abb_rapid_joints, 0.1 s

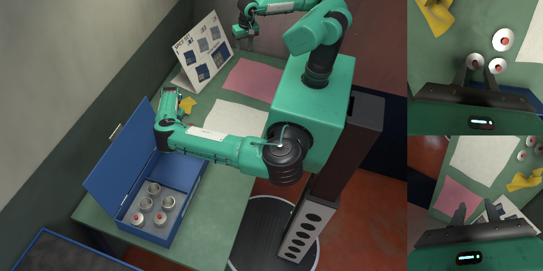R joints 87 89 -78 132 -84 97 -87, 382 -414 1220, -1 1 -100, 76 64 0, 44. L joints 75 -4 -108 59 -95 68 -24, 613 -101 918, 0 1 -100, -100 0 0, 39. Torso joints 822. Base. Camera 84 794 2135, 24 -57 -78, -93 -37 -1
T_ROB_R: MoveAbsJ [87.1,88.9,-78.0,131.7,-83.7,96.8,-86.9], vmax, fine, tool0;
T_ROB_R: g_MoveTo 43.8;
T_ROB_L: MoveAbsJ [74.6,-3.8,-108.2,58.6,-95.1,67.8,-23.8], vmax, fine, tool0;
T_ROB_L: g_MoveTo 39.1;
Set_torso [822.3];
Set_base [0.0,0.0,0.0];

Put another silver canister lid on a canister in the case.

T_ROB_L: MoveAbsJ [73.1,-4.4,-108.7,56.7,-95.6,66.6,-24.7], vmax, fine, tool0;
Set_base [-0.1,-0.1,0.0];
